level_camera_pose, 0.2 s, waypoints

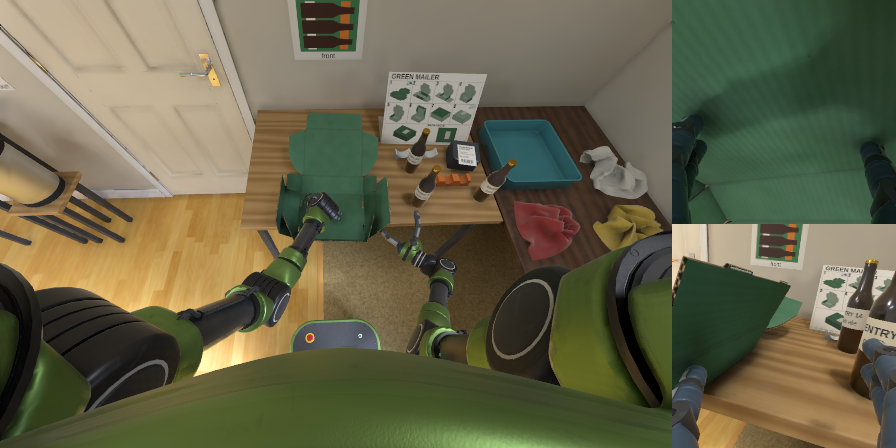R 249 836 432, -26 0 96, 94 -22 26, 126, tips 0 -76 146, 12 74 147, -12 74 147. L -37 894 523, 23 90 36, -88 3 48, 126, tips 0 75 146, 12 -74 147, -12 -74 147. Base. Camera 913, 1 89 45, 100 -2 0
R562709358474500596594478526126t500500500i500500500m500500500 L491723381523590536412503548126t500500500i500500500m500500500 B500500500

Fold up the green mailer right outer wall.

R563710358474500596594477526126t500498499 L490726380523591535412504547117t500487504i500523506
